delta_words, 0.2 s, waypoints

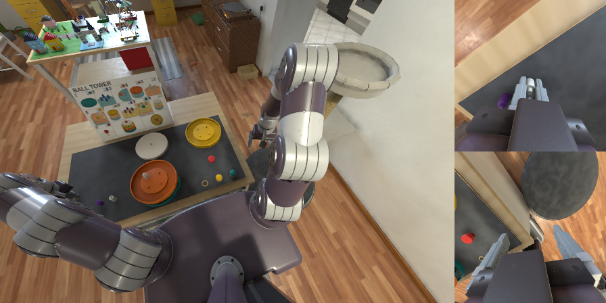R 159 650 419, 0 100 0, 100 0 -7, 94. L -722 764 196, -10 99 5, 40 -1 92, 19. Base. Camera 1571, 0 86 51, 100 0 0

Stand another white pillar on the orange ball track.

R right 0 ccw 1 L right 1 up 7 away 1 cw 1 close 19 B500500500
